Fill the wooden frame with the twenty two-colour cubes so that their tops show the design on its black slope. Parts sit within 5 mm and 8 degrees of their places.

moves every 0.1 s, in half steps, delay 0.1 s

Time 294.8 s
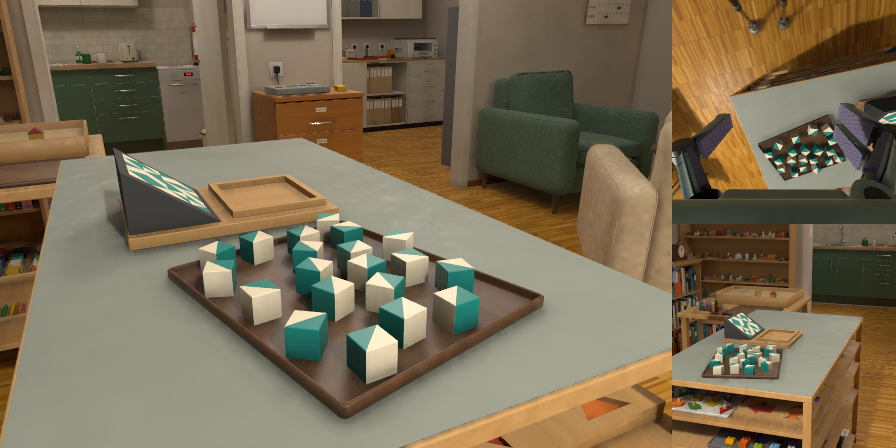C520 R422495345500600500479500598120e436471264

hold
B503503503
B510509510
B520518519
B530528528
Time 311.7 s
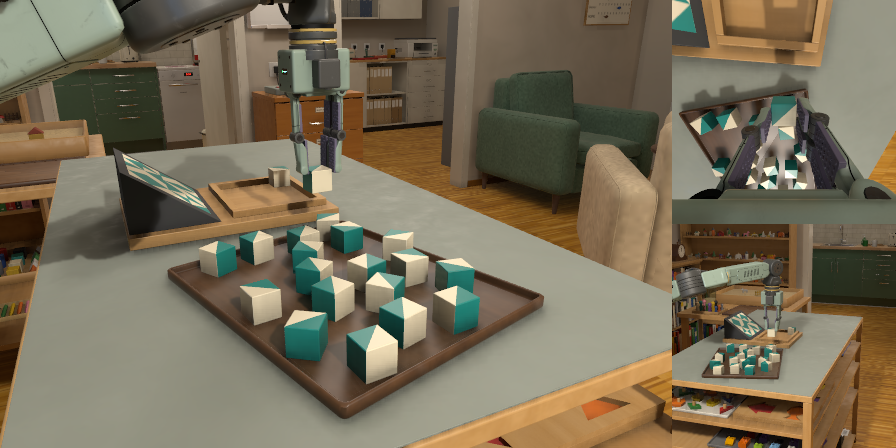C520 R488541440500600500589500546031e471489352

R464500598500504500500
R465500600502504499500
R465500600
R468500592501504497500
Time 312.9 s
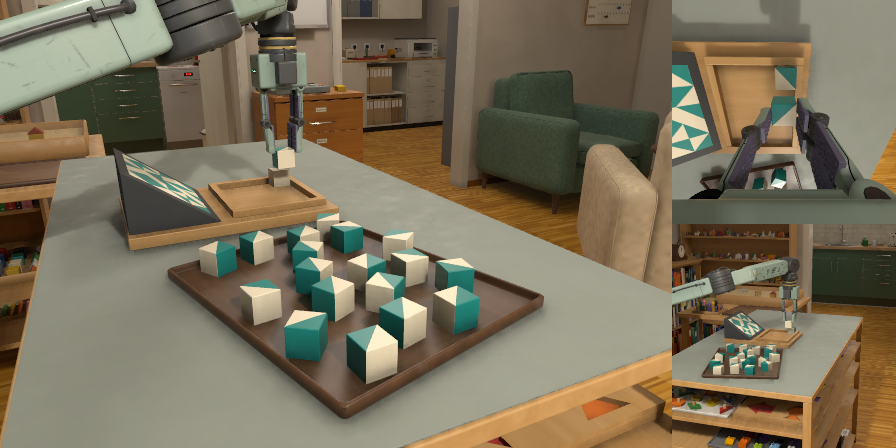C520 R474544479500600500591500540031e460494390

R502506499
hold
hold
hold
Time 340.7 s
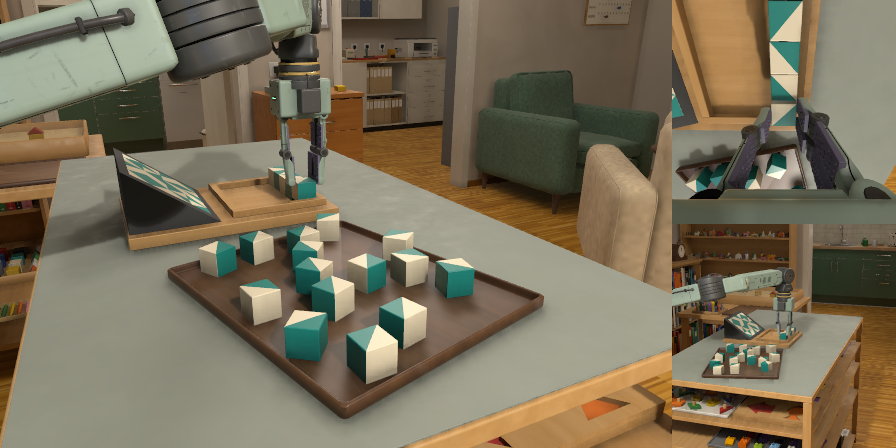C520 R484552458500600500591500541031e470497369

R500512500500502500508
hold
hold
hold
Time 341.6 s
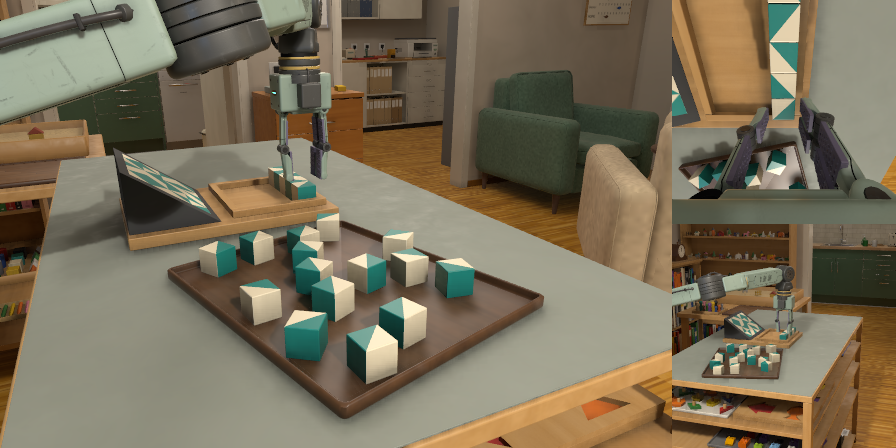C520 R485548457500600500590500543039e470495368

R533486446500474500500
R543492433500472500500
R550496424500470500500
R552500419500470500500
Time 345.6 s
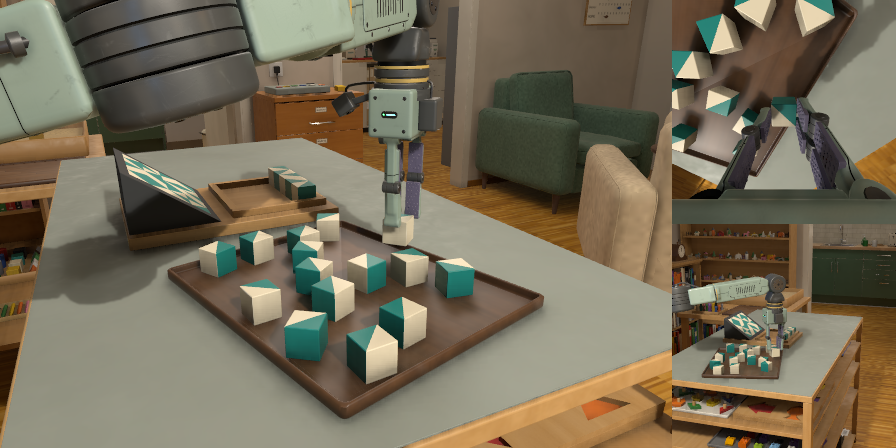C520 R517549407500600500541500591031e473499329

R474456535500484500500
R457466558500478500500
R448478575500474500500
R438488588500474500500
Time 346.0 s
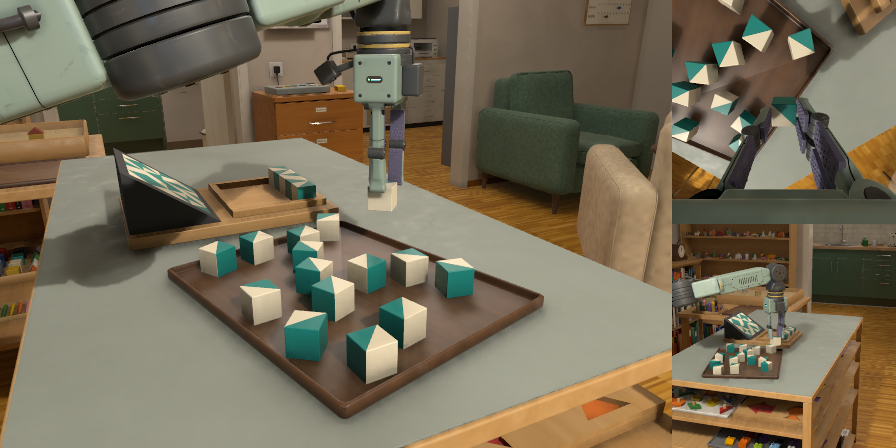C520 R508541420500600500525500597031e473496337

R433496592500472500500
R433500592500474500500
R434500594500474500500
R432500595502474499500
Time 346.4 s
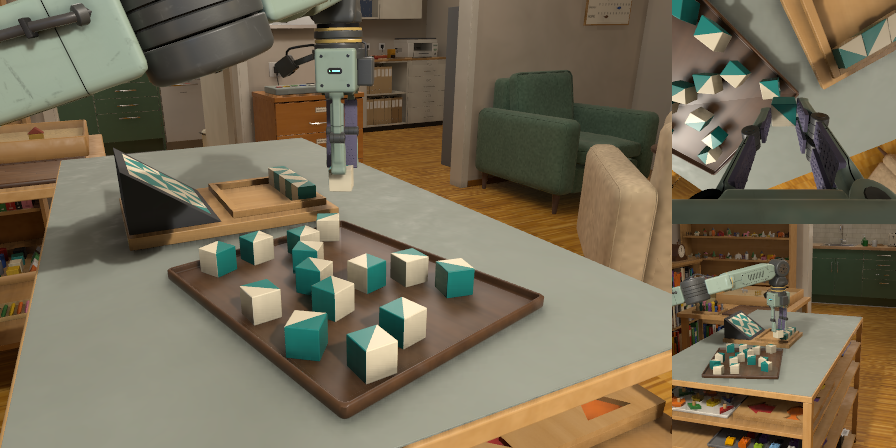C520 R494541439500600499506501600031e473495351

R431500593502474499500
R433500592503474501500
R434500594501474502500
R434500594500474500500
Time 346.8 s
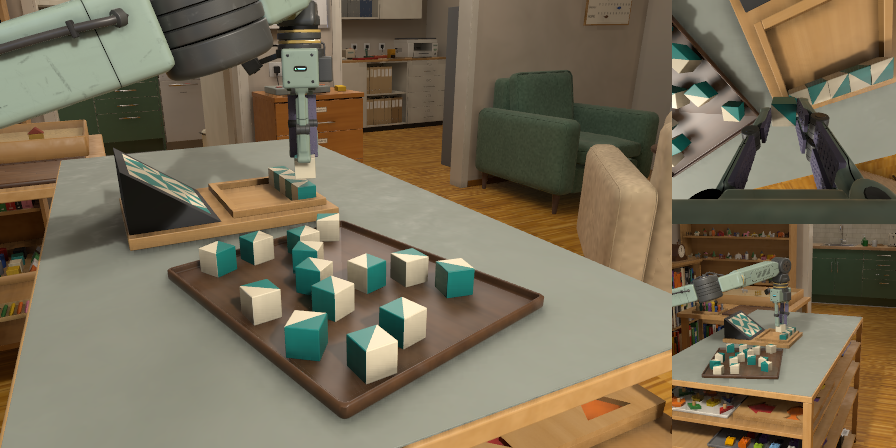C520 R480541459499600500488500599031e470496368

R434500594502474499500
R436500589502472499500
R443502579502474499500
R452504569502476499500
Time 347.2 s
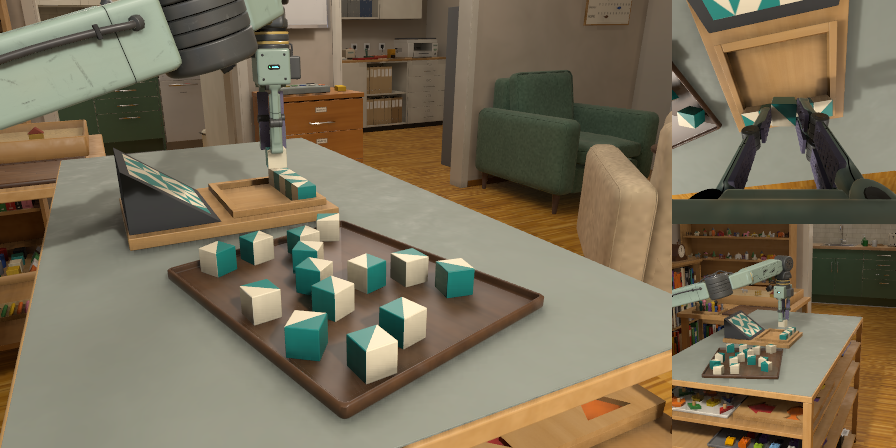C520 R468541476500600500469500595031e464496386

R461508556502478499500
R475508537500484500500
R484508522500490500500
R493508509
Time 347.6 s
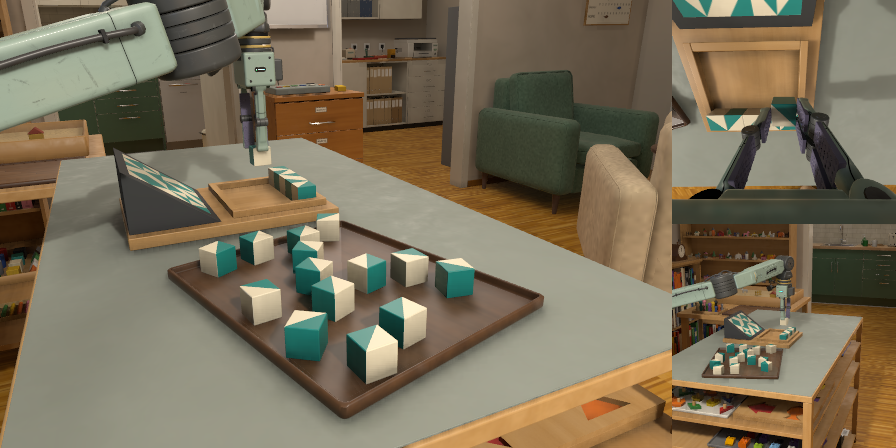C520 R463543483500600500460500592031e459497394

R497510503
R500508500
R500506500
hold
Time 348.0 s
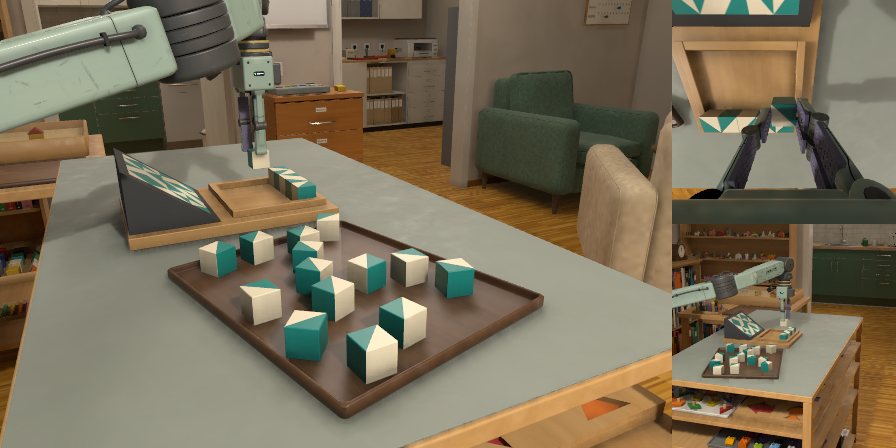C520 R463544484500600500460500591031e459498394

R500502500
hold
hold
R500512500
R500522500
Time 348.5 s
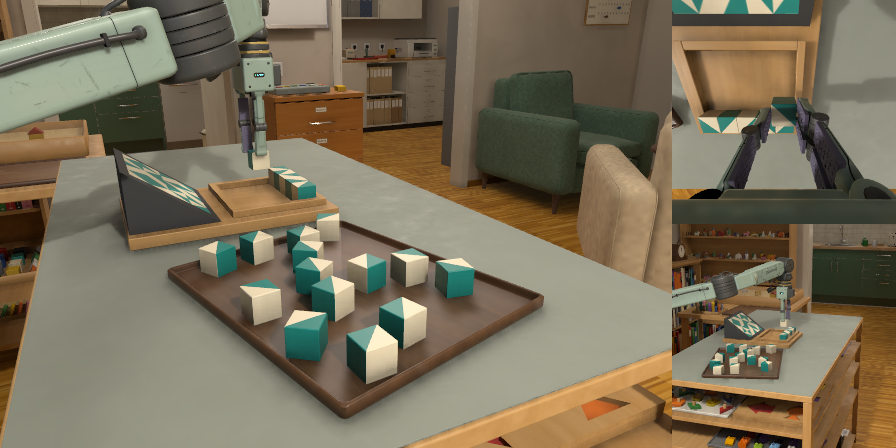C520 R463545484500600500460500592031e460499394

R505526502
R509522505
R506520504
R501518502
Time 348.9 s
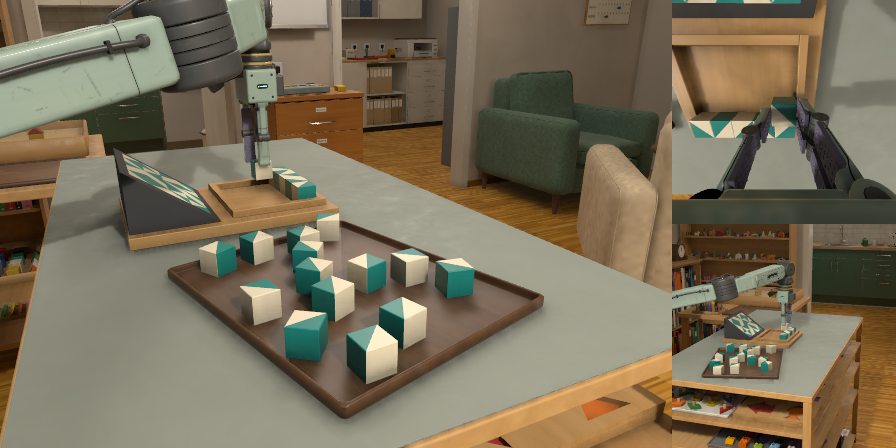C520 R464550484500600500460500592031e460501395

R499512503
R499508503
R499510503
R500514500500500500510
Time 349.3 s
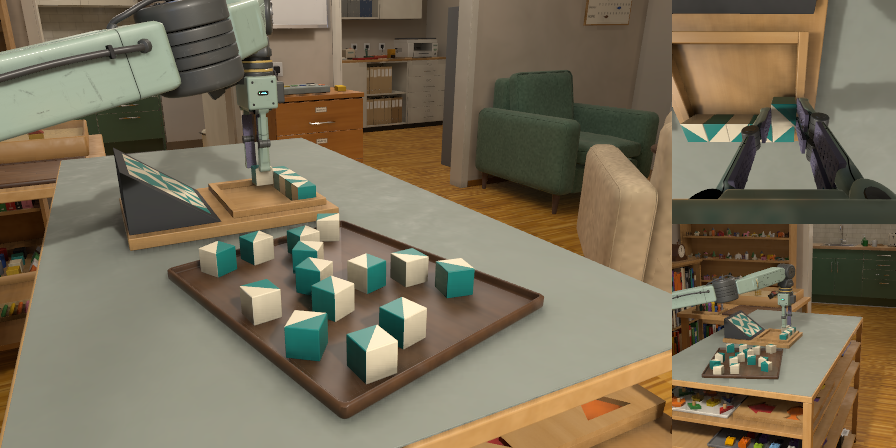C520 R464553485500600500460500592031e460502395

R500512500500500500508
hold
R500500500
hold
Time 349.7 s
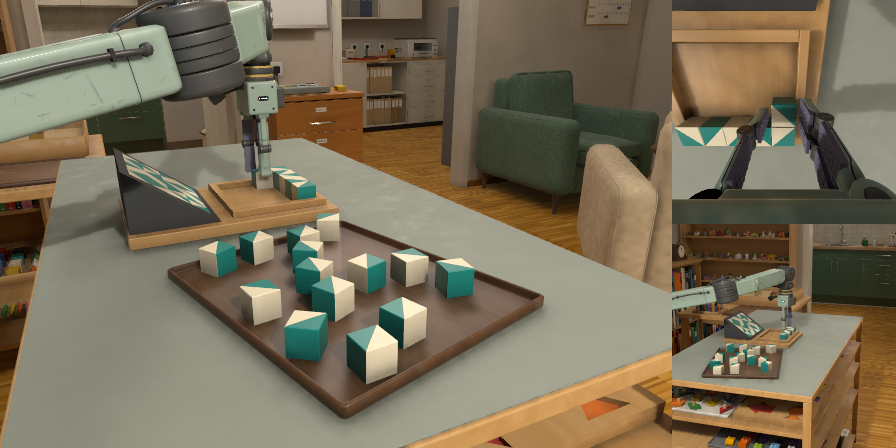C520 R464554485500600500460500592039e460503395

hold
R500478500
R501458497
R502456480500510500500
R505474456500522500500
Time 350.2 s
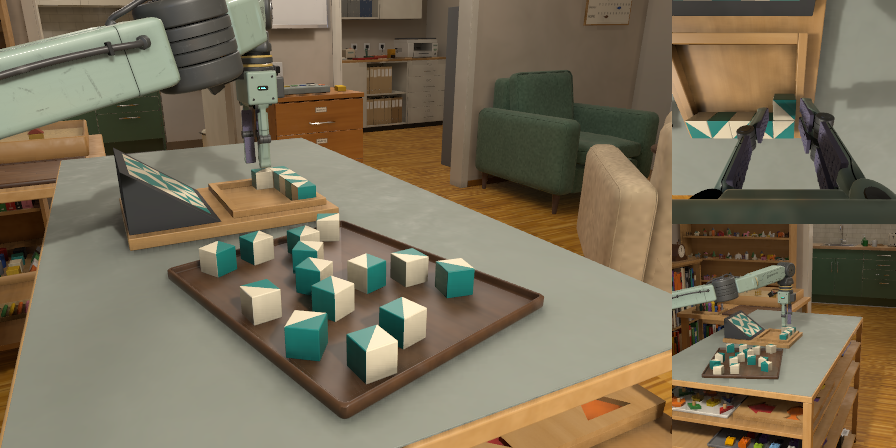C520 R464548483500600500462500592039e460500394

R511486430500532500500
R513492409500536500500
R513496394500538500500
R513498390499536503500
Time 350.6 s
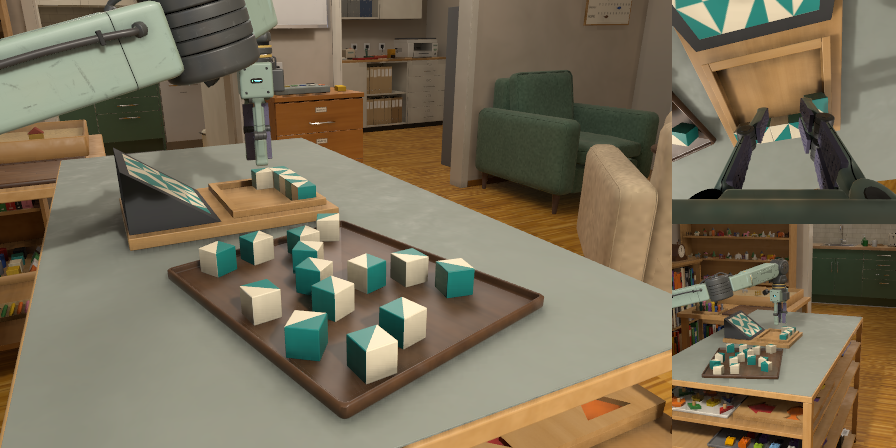C520 R466546463501600501488499599039e468497376

R514500387499536503500
R515500384499538503500
R514500387498538501500
R515500384498538501500
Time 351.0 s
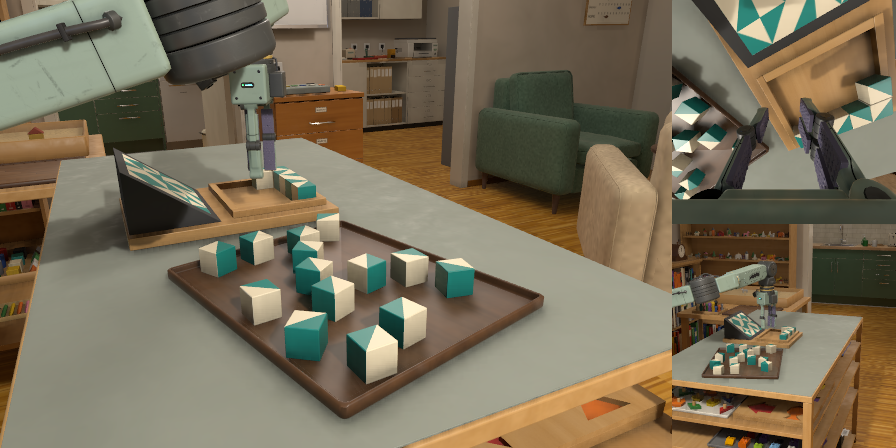C520 R469546443501600501511499599039e473495353

R513500385498536501500
R514500387499536503500
R514500387499536503500
R514502387498538501500
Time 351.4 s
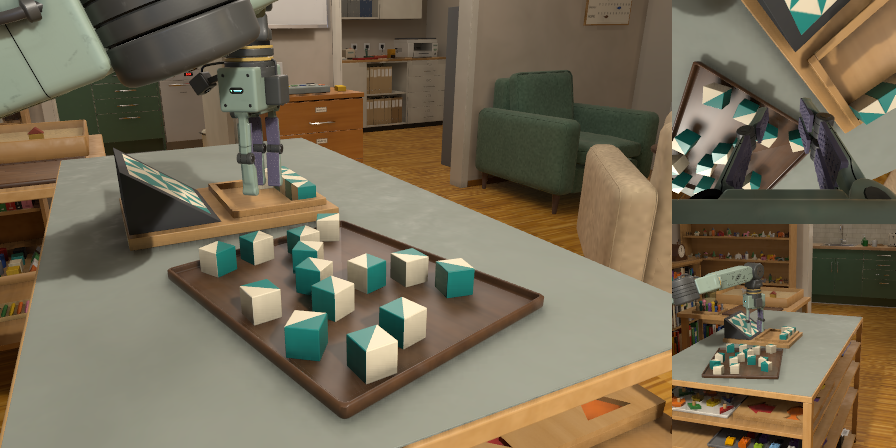C520 R472546420500600501536499593039e471494329

R514502387498538501500
R514500387498536501500
R514500387499536503500
R516502386499538503500
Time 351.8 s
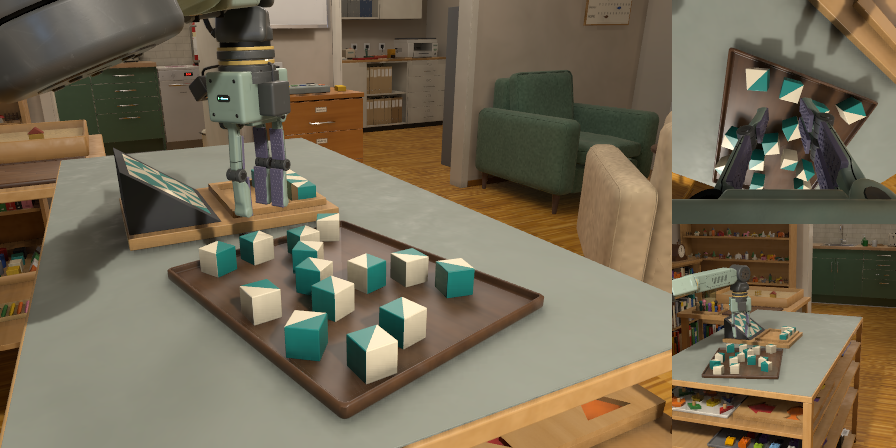C520 R475546394500600501562499579039e463494307

R515514393498538501500
R512528403498534501500
R511532419498532501500
R507526436498530501500e460502452
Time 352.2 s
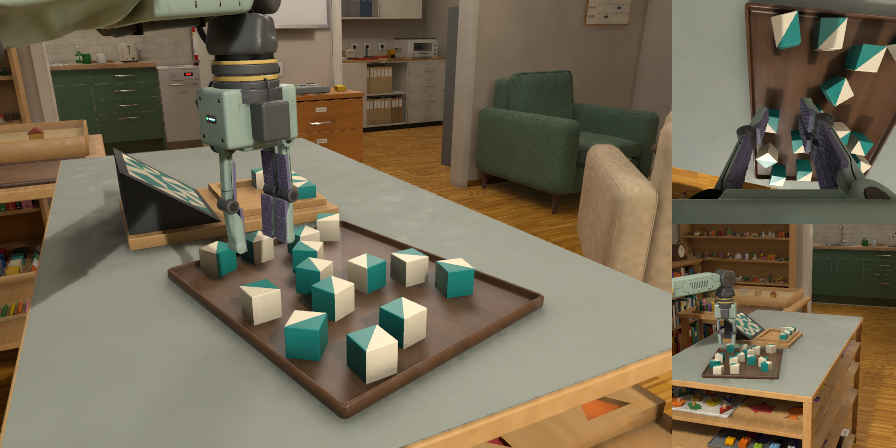C520 R477551375500600501579500561039e453497290

R507518456498522501500
R504510474500514500500
R502504488
R500502496
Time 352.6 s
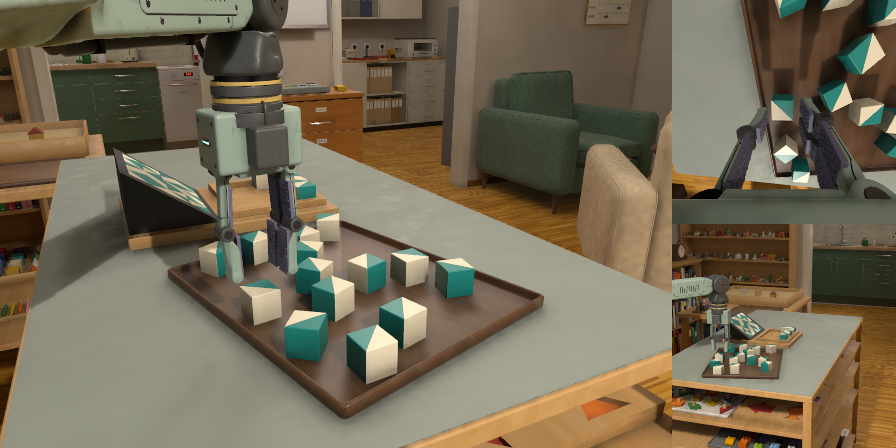C520 R478553370500600501584500554039e448497285

hold
hold
R500514500
R500526500
R500526500
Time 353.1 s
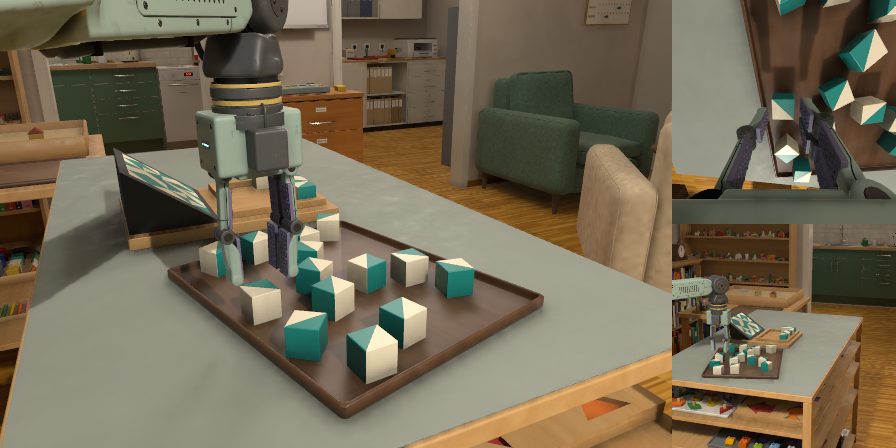C520 R478555370500600500584500554039e448498284

R500514500
R500506500
hold
hold
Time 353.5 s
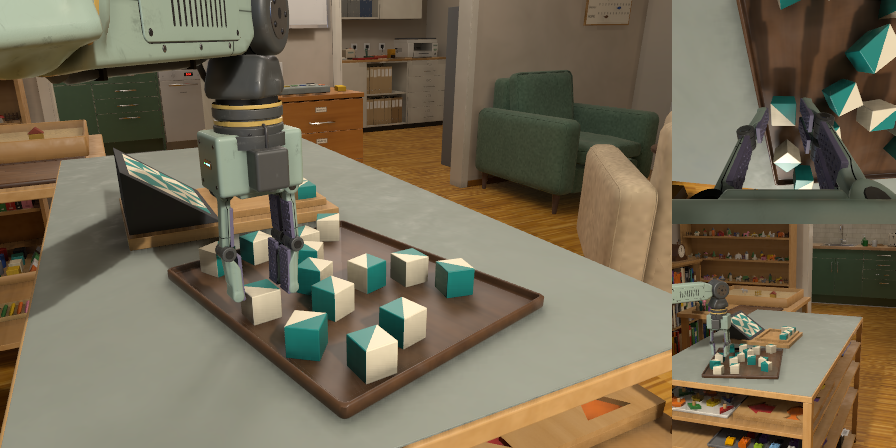C520 R478557370500600500584500554039e449499284

R500500500500500500490
hold
hold
hold
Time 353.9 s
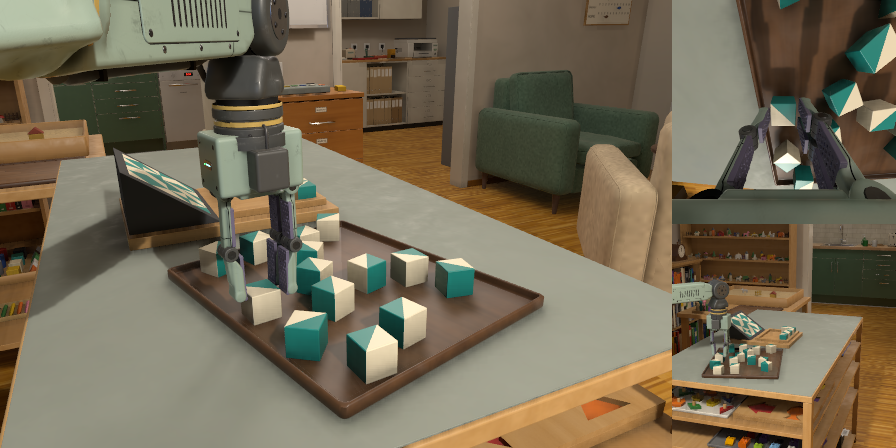C520 R478557370500600500584500554032e449499284

R500500500500500500496
hold
hold
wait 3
R500484500
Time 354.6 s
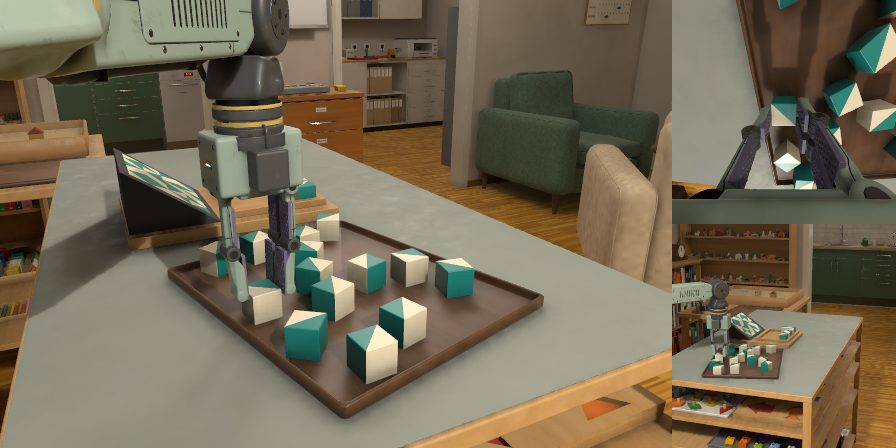C520 R478557370500600500584500554031e449499284

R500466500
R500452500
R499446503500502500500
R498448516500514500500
